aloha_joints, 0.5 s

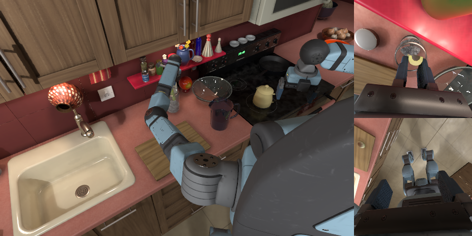R joints 107 16 -80 106 -70 99 -86, 432 16 501, 0 0 -100, 0 -100 0, 94. L joints 64 38 -44 48 44 -90 62, 780 580 210, 11 20 -97, 88 -47 0, 22. Torso joints 474. Camera -252 268 1036, 66 18 -72, 23 -97 -3
[1.116, 0.659, -0.768, 0.846, 0.767, -1.575, 1.078, 0.23, 1.874, 0.273, -1.400, 1.858, -1.216, 1.721, -1.503, 1.00, 0.474]

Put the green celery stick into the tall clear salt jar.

[1.084, 0.654, -0.764, 0.840, 0.761, -1.542, 1.082, 0.00, 1.874, 0.273, -1.400, 1.858, -1.216, 1.721, -1.503, 1.00, 0.474]
